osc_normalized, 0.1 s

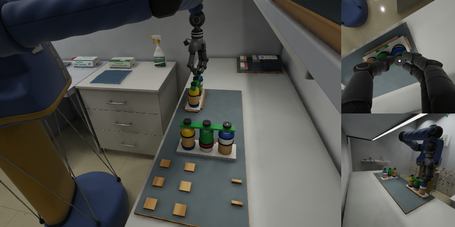R 840 121 166, -1 0 -100, 82 58 -1, 18, tips 0 -19 176, 15 19 177, -15 22 178. Camera 561 -896 600, 9 82 -56, 98 -16 -8

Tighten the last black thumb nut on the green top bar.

[-0.002, 0.004, 0.000, -0.005, 0.005, -0.279, 0.96, 0.000, 0.000, 0.000, 0.000, 0.000, 0.000, 0.000, 0.000, 0.000]
